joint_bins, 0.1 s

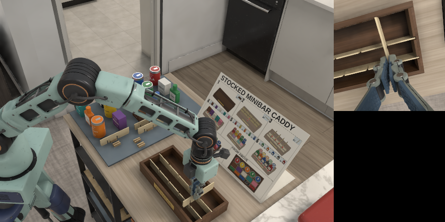R joints 7 47 5 74 -4 59 -39, 632 -40 980, 0 0 -100, 62 -79 0, 2. Torso joints 418. Base. Camera 541 -671 1909, -1 74 -67, 100 4 2

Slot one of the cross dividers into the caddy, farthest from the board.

128 129 127 128 128 126 130 0 128 128 128 128
